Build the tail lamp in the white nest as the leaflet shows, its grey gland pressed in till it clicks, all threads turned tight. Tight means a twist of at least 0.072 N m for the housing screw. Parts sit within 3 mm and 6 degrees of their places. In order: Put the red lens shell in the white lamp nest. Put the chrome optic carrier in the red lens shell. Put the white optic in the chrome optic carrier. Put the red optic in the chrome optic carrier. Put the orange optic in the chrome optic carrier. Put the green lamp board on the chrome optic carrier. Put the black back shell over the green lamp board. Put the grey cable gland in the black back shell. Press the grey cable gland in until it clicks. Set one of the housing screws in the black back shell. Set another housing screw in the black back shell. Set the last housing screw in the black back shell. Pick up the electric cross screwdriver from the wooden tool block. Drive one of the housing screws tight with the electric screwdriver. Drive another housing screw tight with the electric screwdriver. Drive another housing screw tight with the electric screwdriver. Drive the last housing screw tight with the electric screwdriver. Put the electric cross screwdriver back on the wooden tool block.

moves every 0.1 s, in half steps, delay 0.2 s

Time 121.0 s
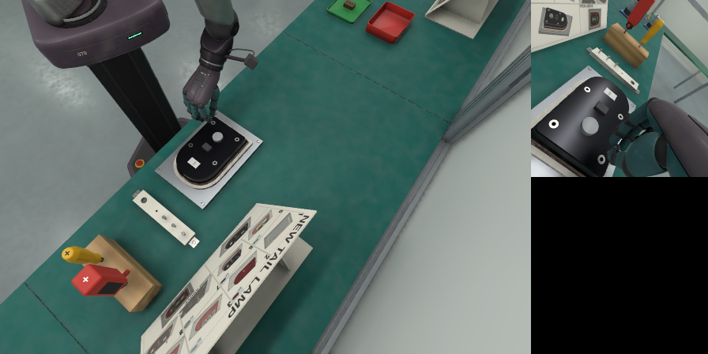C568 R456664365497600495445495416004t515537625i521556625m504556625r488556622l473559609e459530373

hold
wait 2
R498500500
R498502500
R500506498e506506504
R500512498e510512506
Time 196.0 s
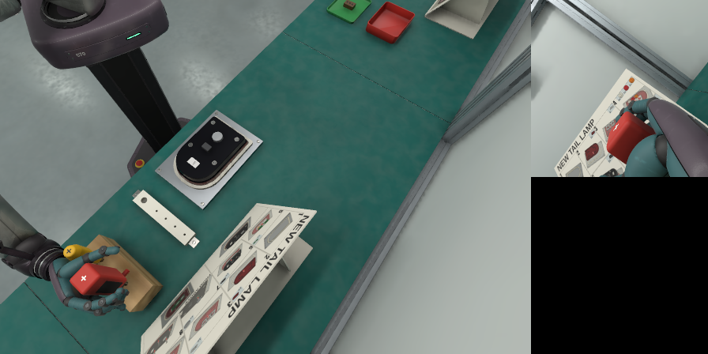C568 R424638259595486527526489404071t516503623i524594625m503583624r484582620l468600605e354577316

R494500502t500503500i499495500l503493503
R486502500r501502501l502494502
R470504495
R454506489
R436506485
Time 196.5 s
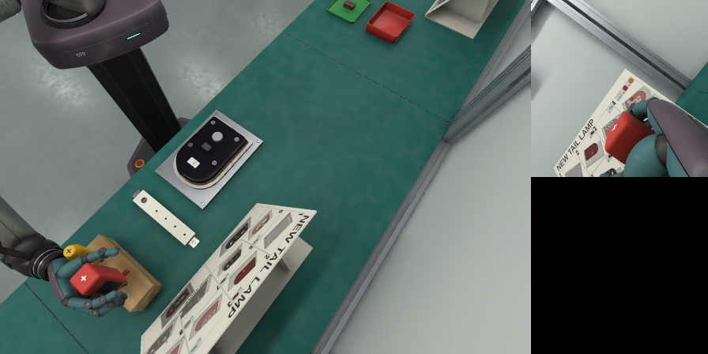C568 R423638258595486527526489404065t515507624i521586625m504586625r487587622l472590609e354578316

R422506480
R408502478e476528512
R398494476e470528515
R387480474
R381466474m500501500
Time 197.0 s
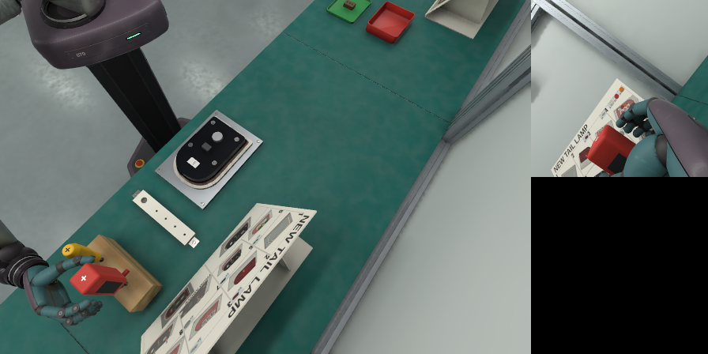C568 R410640255595486527526489404065t515507624i521586625m504586625r487587622l473589609e351581317

R384460476
R396458480
R420464486
R444474491
R468484495
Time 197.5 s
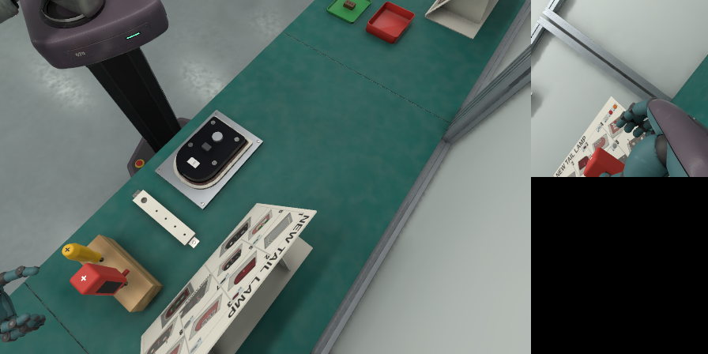C568 R387633249595487528526489404065t515507624i521586625m504587625r487587622l473589609e345583321

hold
R496494502
hold
hold
hold
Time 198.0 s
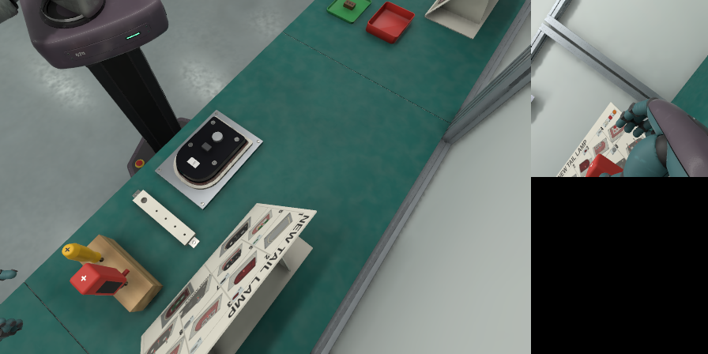C568 R383631248595486528526489404065t515507624i521586625m504587625r487587622l473589609e344584322

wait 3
R504498504
hold
hold
R502498502
hold
hold
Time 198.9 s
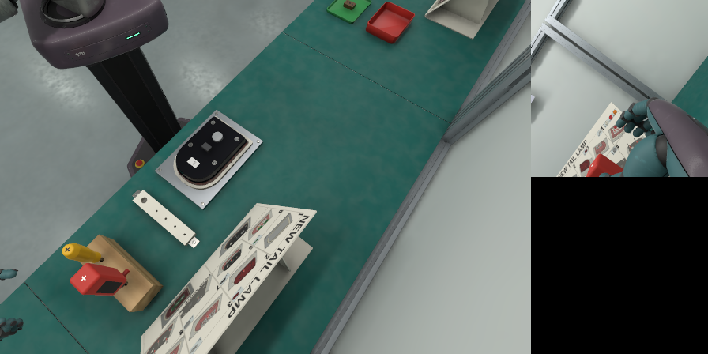C568 R383631248595486527526489404065t515507624i521586625m504587625r487587622l473589609e344584322

hold
hold
hold
hold
hold
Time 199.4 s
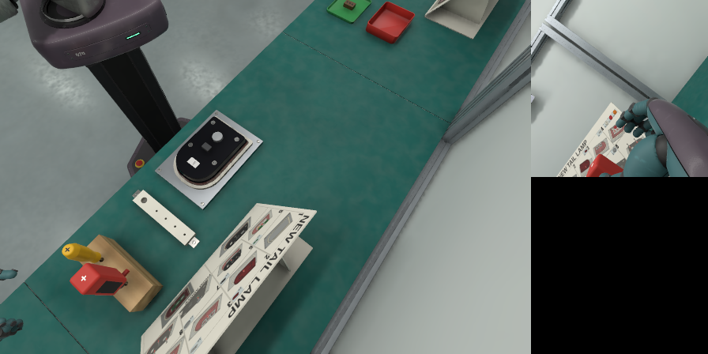C568 R383631248595486527526489404065t515507624i521586625m504587625r487587622l473589609e344584322

done
